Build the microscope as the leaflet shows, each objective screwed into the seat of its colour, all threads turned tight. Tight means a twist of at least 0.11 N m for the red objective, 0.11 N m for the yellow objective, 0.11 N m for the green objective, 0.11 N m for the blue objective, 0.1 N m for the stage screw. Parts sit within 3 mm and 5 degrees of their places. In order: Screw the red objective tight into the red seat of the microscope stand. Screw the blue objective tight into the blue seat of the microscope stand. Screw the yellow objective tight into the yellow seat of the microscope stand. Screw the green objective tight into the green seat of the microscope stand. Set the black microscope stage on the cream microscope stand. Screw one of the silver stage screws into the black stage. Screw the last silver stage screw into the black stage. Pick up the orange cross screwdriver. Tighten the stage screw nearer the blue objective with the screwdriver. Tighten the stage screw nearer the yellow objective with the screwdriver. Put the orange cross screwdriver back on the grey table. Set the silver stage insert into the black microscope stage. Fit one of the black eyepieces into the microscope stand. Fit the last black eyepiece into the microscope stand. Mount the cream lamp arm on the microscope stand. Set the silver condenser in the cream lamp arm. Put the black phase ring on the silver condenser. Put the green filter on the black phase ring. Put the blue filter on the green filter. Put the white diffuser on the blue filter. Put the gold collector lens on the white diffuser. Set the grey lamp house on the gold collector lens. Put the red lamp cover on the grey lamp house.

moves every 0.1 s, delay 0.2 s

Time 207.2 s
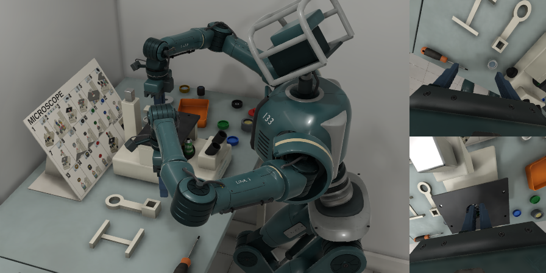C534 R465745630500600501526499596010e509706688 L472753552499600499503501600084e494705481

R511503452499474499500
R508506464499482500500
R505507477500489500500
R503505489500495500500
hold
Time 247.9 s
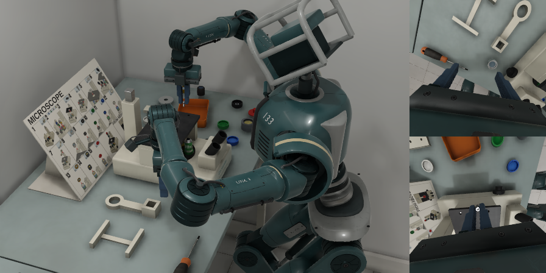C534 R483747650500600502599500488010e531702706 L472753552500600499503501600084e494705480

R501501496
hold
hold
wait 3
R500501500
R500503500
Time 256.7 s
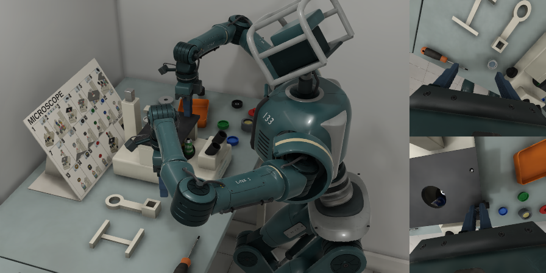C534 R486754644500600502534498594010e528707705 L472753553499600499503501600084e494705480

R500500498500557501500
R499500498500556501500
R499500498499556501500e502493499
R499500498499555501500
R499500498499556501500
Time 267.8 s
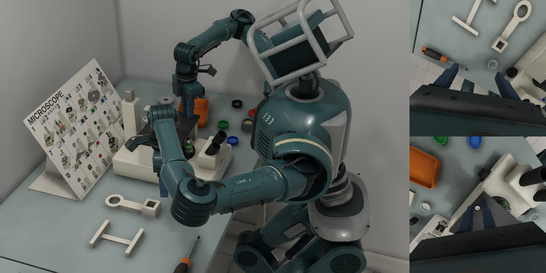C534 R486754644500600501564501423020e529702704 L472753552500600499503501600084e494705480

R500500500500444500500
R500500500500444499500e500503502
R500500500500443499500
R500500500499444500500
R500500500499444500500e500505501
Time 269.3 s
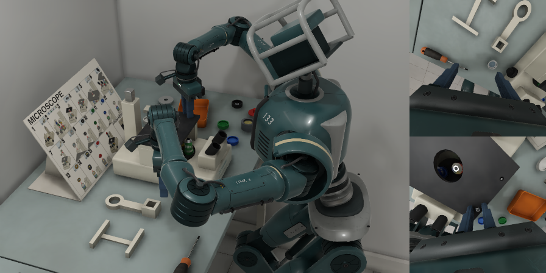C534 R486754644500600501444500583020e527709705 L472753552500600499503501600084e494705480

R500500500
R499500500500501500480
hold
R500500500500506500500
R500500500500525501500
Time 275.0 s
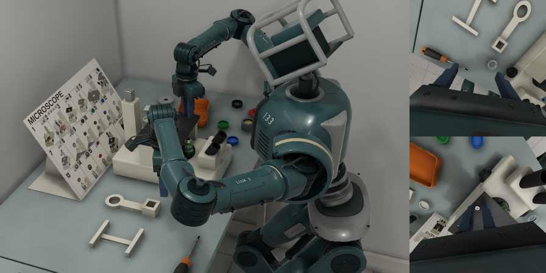C534 R486754644500600501566501425019e529702704 L472752552499600499503501600084e494705480

R500500500500448500500
R500500500500447500500
R500500500500447500500
R500501500500447499500e499504501
R500500500500448499500
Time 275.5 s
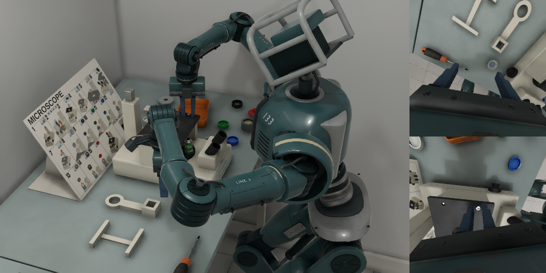C534 R486754644500600501599500510019e528705704 L472753552500600499503501600084e494705480

R500500500500448500500
R500501500500452500500e500503501
R500500500500469500500
R500500500500488499500
hold
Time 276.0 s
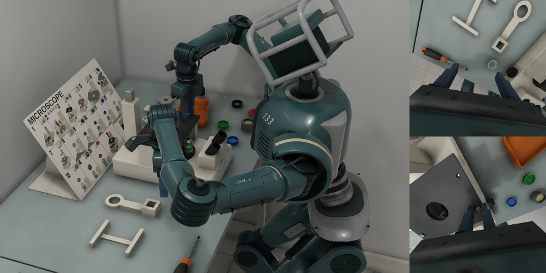C534 R486754644500600501550499586019e528707705 L472753552499600499503501600084e494705480

hold
hold
R500500500500501500481
R500501500500506500500
R500501500500525500500
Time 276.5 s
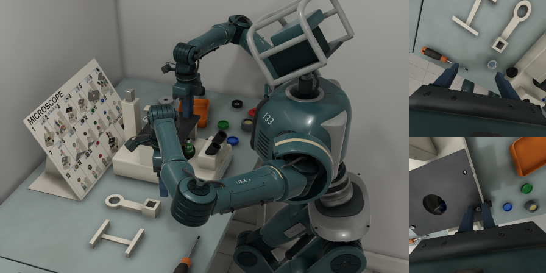C534 R486754644501600501541499591019e528707705 L472753552499600499503501600084e494705480

R500501499500545501500
R500501498500555501500e502494500
R500501498500557500500
R499501498500558500500
R499501498500558500500e501496500
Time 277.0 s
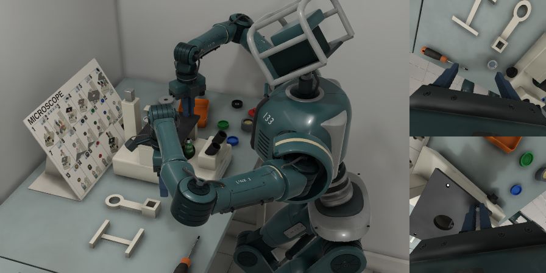C534 R486754644500600502587499549010e528706705 L472753553499600499503501600084e494705481

R499501498500558501500
R498501498500558501500
R498501498500557501500e501493499
R498501498499558501500
R498501498500558501500
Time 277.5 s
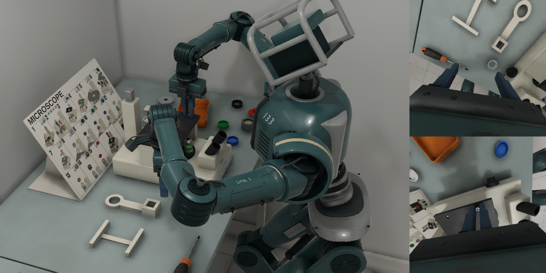C534 R486754644501600502586500449010e529704704 L472753552499600499503501600084e494705480

R498501498500558501500
R498501498500557501500e502493499
R497501499500557502500
R497501499500558501500
R498501499500558501500
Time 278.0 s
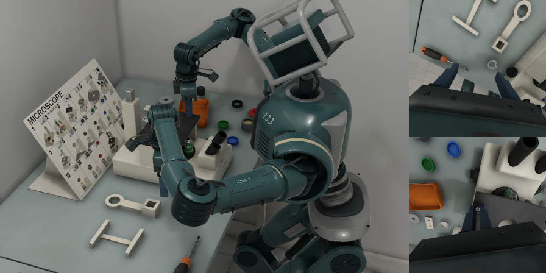C534 R486754644501600502501501400010e529701704 L472753552499600499503501600084e494705480

R498501499500558501500e502492498
R498501499500556501500
R498501499500548501500
R498501499500539501500
R498501499500529501500
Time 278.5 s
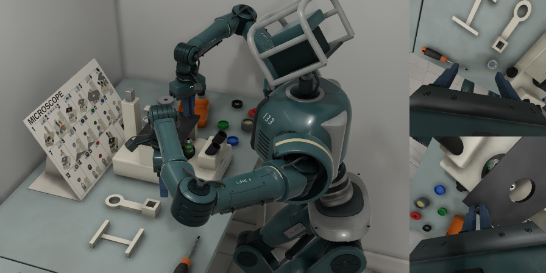C534 R486754644501600501416501446010e530697703 L472753552499600499503501600084e494705480

R498501499500520500500
R498501499500511500500
hold
hold
R500500500500500500500
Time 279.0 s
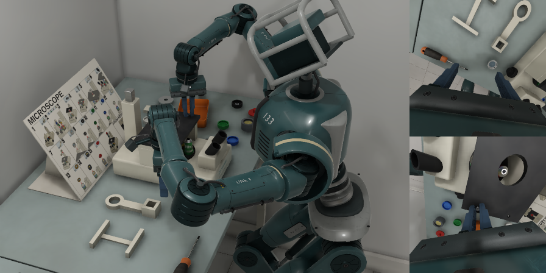C534 R486754644501600501402501482010e530697703 L472753552499600499503501600084e494705480

hold
hold
hold
R499500500500500500513
hold
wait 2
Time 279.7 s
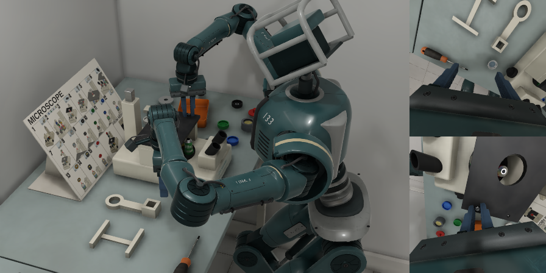C534 R486754644501600501402501482018e530697703 L472753552499600499503501600084e494705480

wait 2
R499489498500499500500 L503499491500495500476
R498478495500496501500 L506499481500488501500
R496471489500490501500 L510507470500479501500
R494471484500485500500 L512518464500470501500
R492474481499483500500 L512526462500463501500
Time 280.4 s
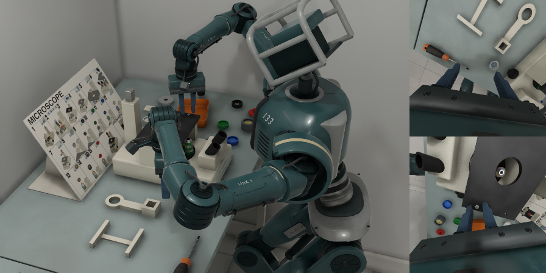C534 R485750643500600501402500480023e530695702 L473752549499600499495501600073e497705477

R492477480499483500500 L512529462500459501500
R492479480500485500500 L512531463499457501500
R493483480500487500500 L511532464499458501500
R493492483500490500500 L511533466499462501500
R495500487500493500500 L511533469499467501500
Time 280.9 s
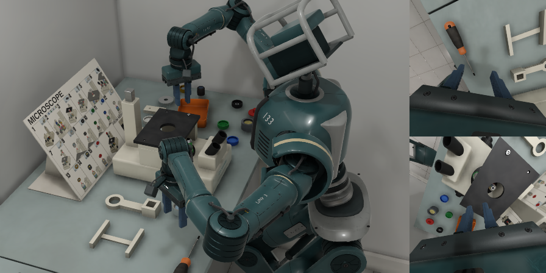C534 R482736633500600501412500453023e524689695 L480765529498600497433500575060e512713461

R497503493 L507528478499476501500
L504521487499486500500
L501511495
L500503499500499500500
R500500500 L500500500
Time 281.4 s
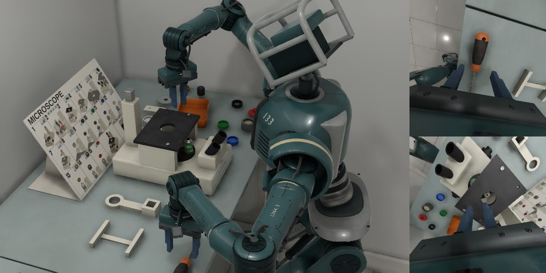C534 R479735628500600501418500443023e519687690 L484781515498600495405500532060e525720454

hold
hold
L500509500
L500518499
L500523499500501500500e498502500
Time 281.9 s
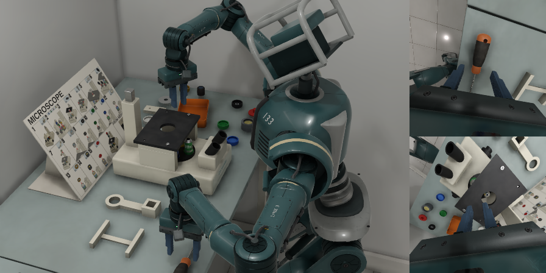C534 R479735628500600501417500444023e519687690 L484782515498600495405500531060e526720453

L500522499e497502500
L500516500e497502500
L500511500e498502501
hold
L500502500
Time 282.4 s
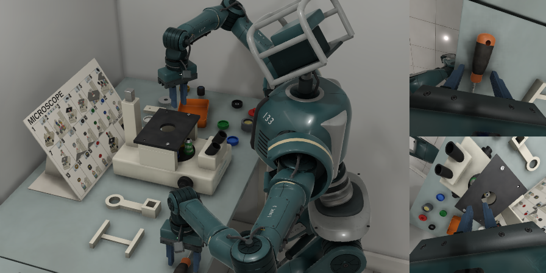C534 R479735628500600501417500444023e519687690 L485792514498600495405500532060e525722454

hold
L500500500
L500500500500500500460
L500500500500500500460
L500500500500500500460
L500500500500500500460
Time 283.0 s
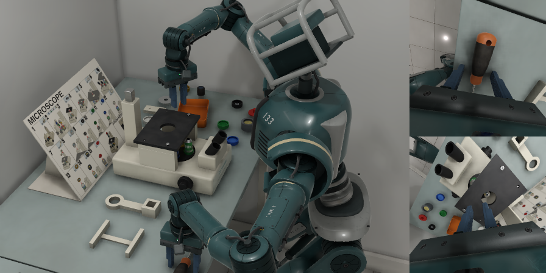C534 R479735628500600501417500444023e519687690 L485793514498600495405499532059e524722454

L500500500500500500460
hold
hold
hold
hold
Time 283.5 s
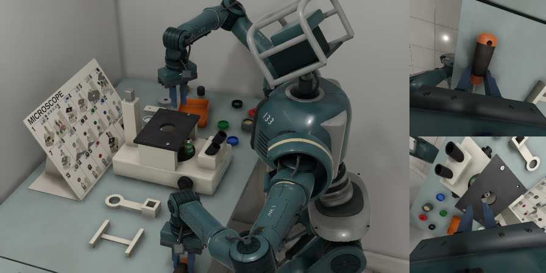C534 R479735628500600501417500444023e519687690 L485793514498600495405500532028e524722454

hold
R500500500500500500537 L500487500
L500472500499502500500
L500459500497511502500
L500451500494521503500
L499447502492529504500
L498444505491534506500
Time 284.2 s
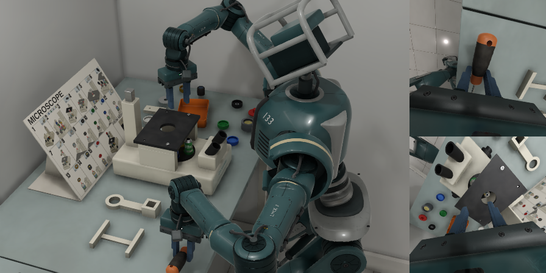C534 R479735628500600501417500444049e519687690 L484780514495600492409499542028e525720454

L497444508491538508500e494480505
L496446511492541510500
L495448515493543511500
L496451519495544512500
L496454522497543513500
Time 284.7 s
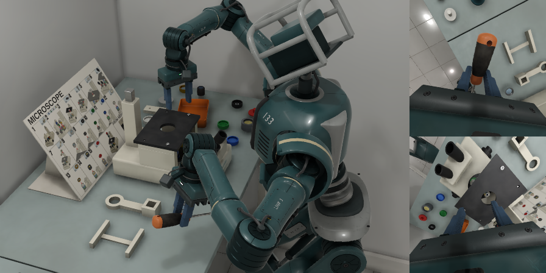C534 R479735628500600501417500444060e519687690 L483751518473596488456499590028e523711455

L497457525499543513500
L497458529502544513500
L498460532504544513500
L500463536506544512500e506498498
L501466539507544511500
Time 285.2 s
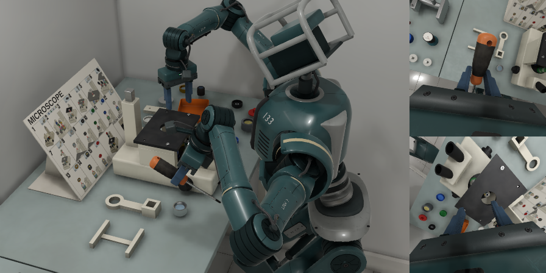C534 R479735628500600501417500444060e519687690 L481727532452586517534500594028e526708455

L502469543509544510500
R500499500500498500500 L504473546511544508500
R502492498500487498500 L505478549512544506500
R504485495499474497500 L506483551512544504500
R506482493500463496500e495496492 L507491552513544502500
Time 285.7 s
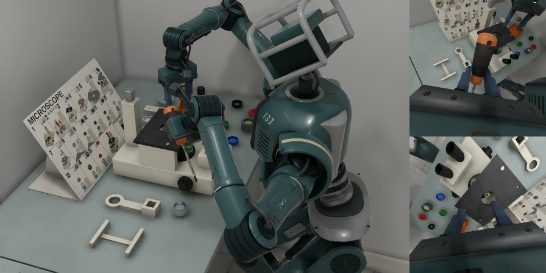C534 R479734628500600501419501441060e519687690 L482710554472572564591500541028e523707456

R508483492501457496500e493495489 L508500553513544500500
R509484491502454495500 L508513550513542498500
R508486491502454495500e492493486 L507524545512539496500
R507488491503454496500e500481484 L506535534510535496500
R507488492503454497500e506475483 L505540523508530496500
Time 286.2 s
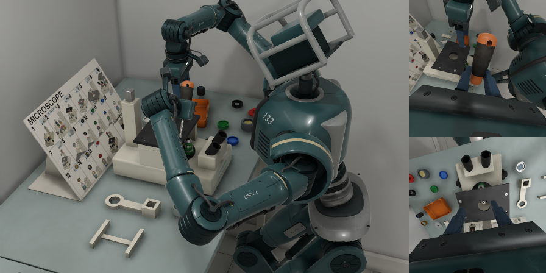C534 R483726624507600505478507403060e516686686 L486711582531554578593499464029e499711473

R507489492504454498500e507477484 L504535510505521497500
R506489492504453498500e507479485 L502526503503513498500
R505490492505454499500e508480486 L501513500501506499500
R504490492505454500500e506485489
R504490492504454501500e508488492
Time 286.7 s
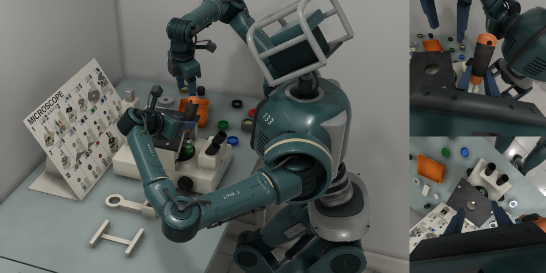C534 R486719620503598517559513420060e518675677 L488728590564543564571499429029e486726490

R504490491504454501500e506492496
R504491490504454502500e502498500
R503491490504454503500e499503503
R503491489503454504500e499505506
R504490488502455504500e499507508
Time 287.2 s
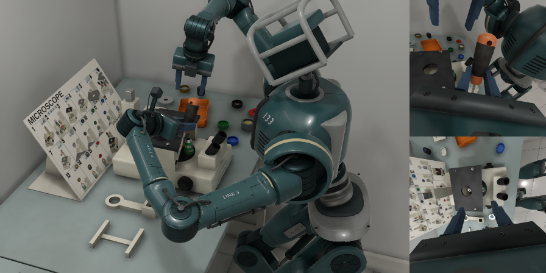C534 R488714615484596521598518492060e521669674 L488728590565543563570499429029e486727491

R505490487502454504500e499508510
R505491486501455504500e498510511
R505491484500455505500e497512511
R507491483499455505500
R508490481499455505500
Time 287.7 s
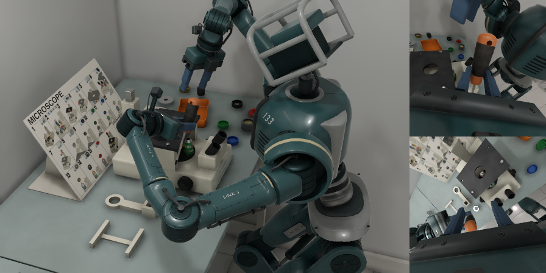C534 R490709607466594502570524568060e520673678 L488728590565543563570499429029e486727491

R508491480499458504500
R506497481498465503500
R504502484498474502500e492511502
R502503491499486501500
hold
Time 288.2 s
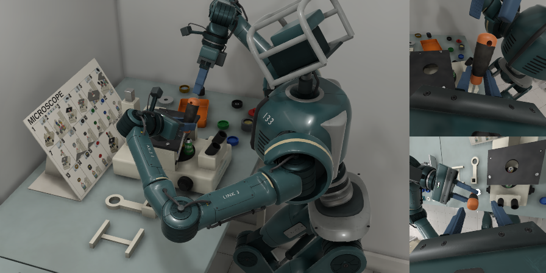C534 R494706597468591474505529596060e516681682 L488728590565543563570499429029e486727491

R501500500500499500500
hold
R500500500
hold
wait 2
R496507495
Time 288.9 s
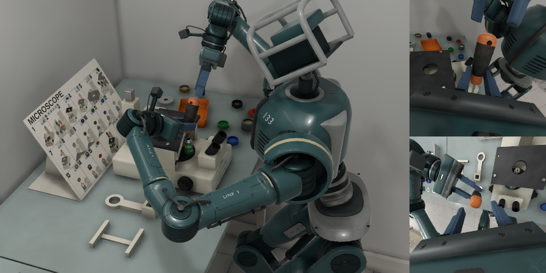C534 R495706596470591471497529596060e515683682 L488728590565543563570499429029e486727491

R491515491501500501500
R489521490
R491523491
R492523492
R493520493
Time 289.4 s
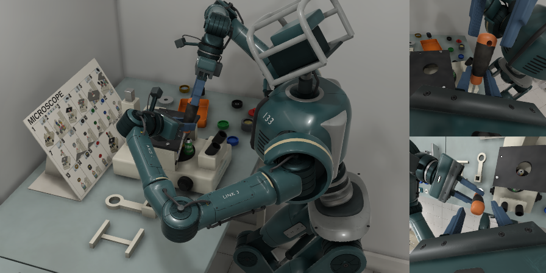C534 R491713593469591472496528596060e512684680 L488728590565543563570499429029e486727491

R496512496
hold
hold
hold
R500500500500500500460
R500500500500500500460
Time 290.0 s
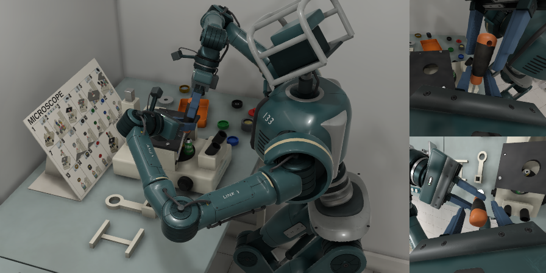C534 R489720590469591472496528596060e509688679 L488728590565543563570499429029e486727491

R500500500500500500460
R500500500500500500460
R500500500500500500460
hold
hold
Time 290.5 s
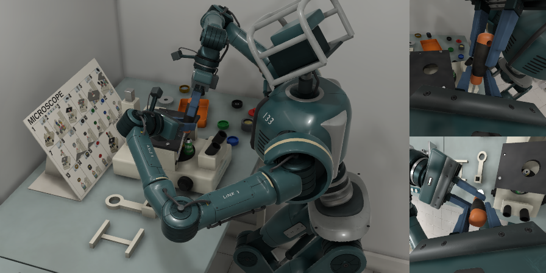C534 R489720590469591472496528596033e509688679 L488728590565543563570499429029e486727491

hold
hold
hold
L500500500500500500527
hold
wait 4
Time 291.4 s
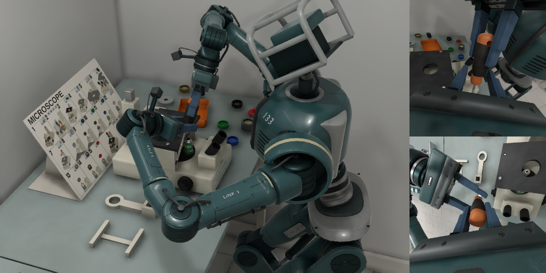C534 R489720590469591472496528596033e509688679 L488728590565543563570499429049e486727491

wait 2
L493495493
L485490485
L480487480
L480486480
L482488482
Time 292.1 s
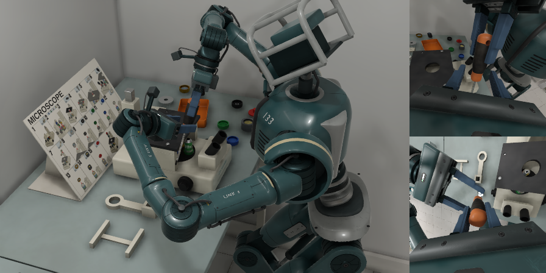C534 R489720590469591472496528596033e509688679 L485726587565543563570499429056e486726490

R499498501500501499500 L486491486e501491497
R497491507502506497500 L492495492e500493499
R493482513505511493500
R484478520509520487500
R476479524511527482500
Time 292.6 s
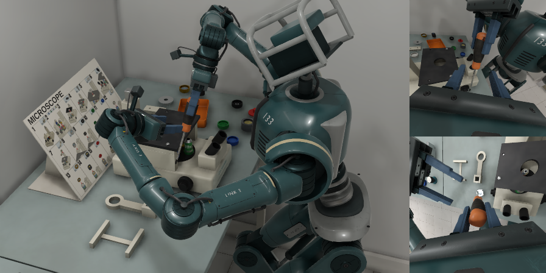C534 R488718591470592474500527596033e509687678 L477721579565543563570499429056e487722489

R472483524510528480500e499484478
R473490521507525482500e502483481
R478498516504518488500e504486487
R486504509502511493500e504490493
R493505504e502495497
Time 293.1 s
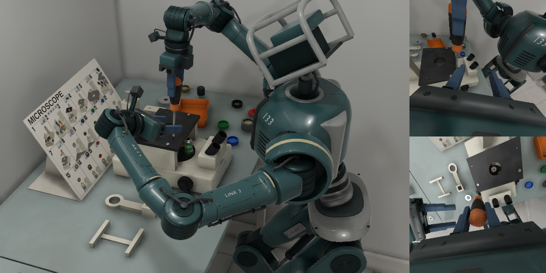C534 R477709603494600498547504588033e509678669 L477721579565543563570498429056e487723489

hold
hold
hold
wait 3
R499501500
R497502498501500500500
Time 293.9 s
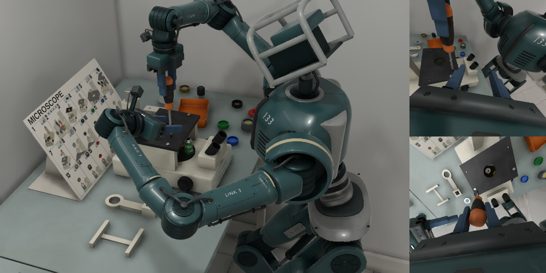C534 R473710605500600500555500583033e510676667 L477721579565543563570499429056e487722489

R496502497
R497502496501500501500
R497503497
R497503497
R497504497
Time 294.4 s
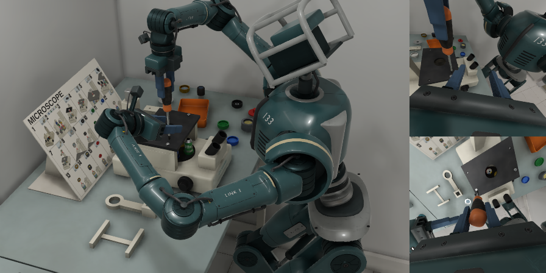C534 R471711604499600502555499583033e510676665 L477721579565543563570499429056e487722489

R498504498
R499505499
R500505500
R500506500
R500506500
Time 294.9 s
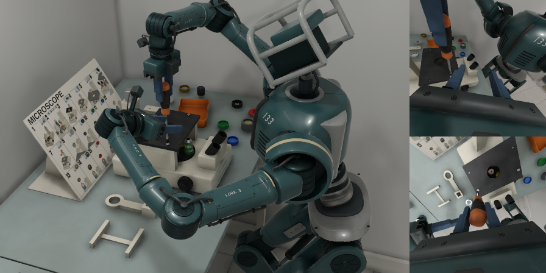C534 R470714603499600501555499583033e509677665 L477721579565543563570499429056e487722489

R500499500
hold
hold
hold
hold
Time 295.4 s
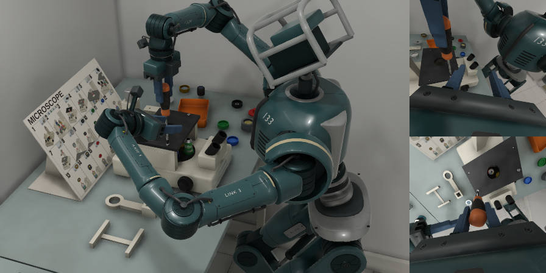C534 R470714603499600502555499583033e508677665 L477721579565543563570499429056e487722489

hold
R500500500500501500500
R500501500500507500500
R500502500500514500500
R500503500500518500500
R500503500500519500500
R500503500500519500500
R500503500500519500500
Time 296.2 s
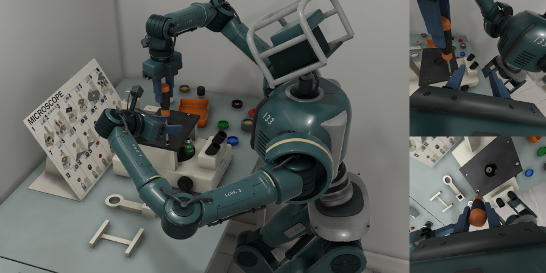C534 R470715604499600502569499573033e509677665 L477721579565543563570499429056e487722489

R500503500500519500500
R501503500500518500500
R501503500500518500500
R500503500500519500500
R500503499500519500500
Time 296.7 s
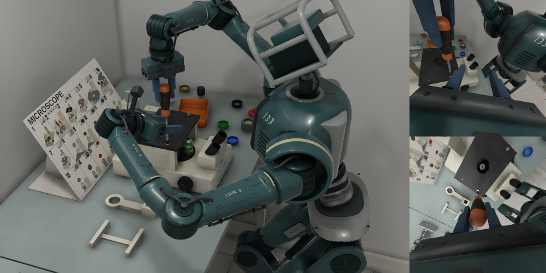C534 R471715604499600502589500545033e510675665 L477721579565543563570499429056e487722489

R500503499500519500500
R500503499500519500500
R500503500500519500500
R501503499500518500500
R501503499500518500500
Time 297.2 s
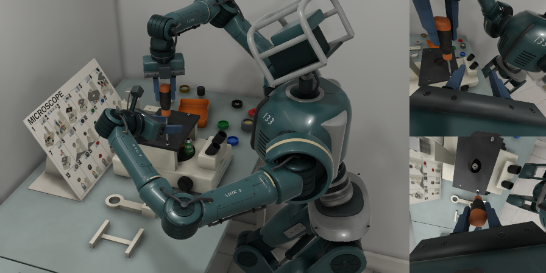C534 R471715604499600502599501512033e512673664 L477721579565543563570499429056e487722489

R500503499500515499500
R500503500500510499500
R500500500500497500500
hold
hold
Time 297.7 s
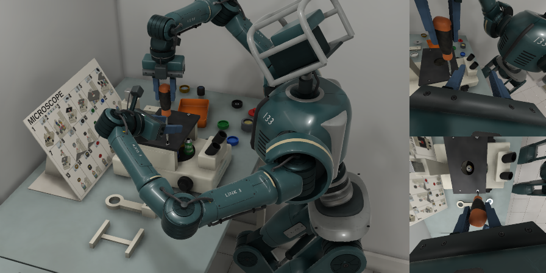C534 R471715603499600503599501486033e513671664 L477721579565543563570499429056e487722489

hold
hold
R500490501500499500500
R501480505500497500500
R504478515500491500500
R508483528500485500500
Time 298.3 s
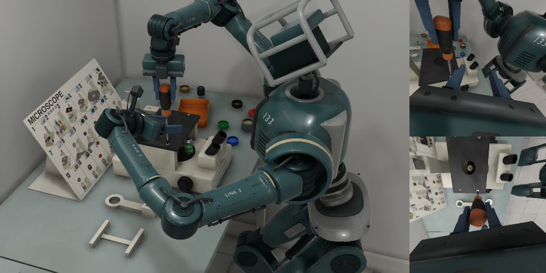C534 R471714604499600503600501491033e513671664 L477721579565543563570499429056e487722489

R510489540500477500500
R512493548500470500500e517509538
R513498551501466500500e524507538
R513501551501465500500e528505536
R513505549501467499500e527508534
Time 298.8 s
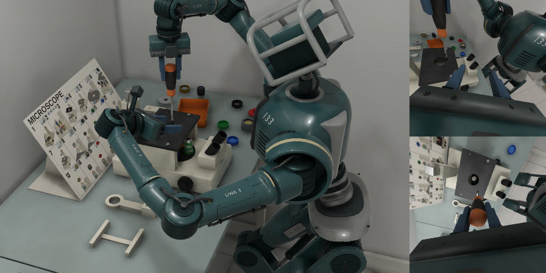C534 R475706620498600502597501525033e519673676 L477721579565543563570499429056e487722489

R511509544501473499500e522514531
R507513531501482500500
R504513518500490500500
R502507507500495500500
R500502502
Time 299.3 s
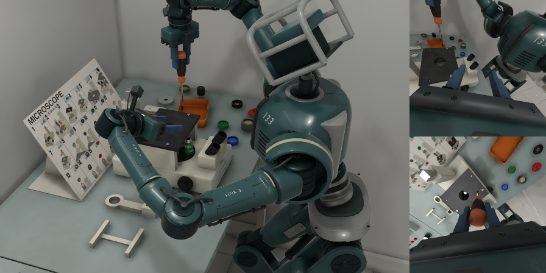C534 R481709643498600502572500569033e531679693 L477721579565543563570499429056e487722489

hold
hold
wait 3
R505501499500500499500
R508503498
R509504498
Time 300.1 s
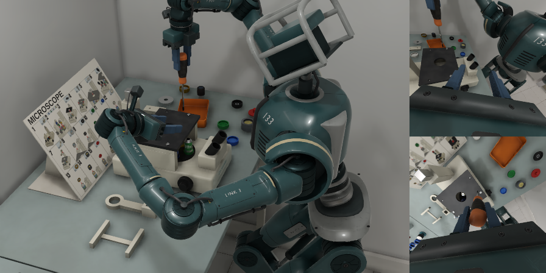C534 R482711645498600502569500573033e531681695 L477721579565543563570499429056e487722489

R508504499
R505504499
R501504500
R500503500
hold
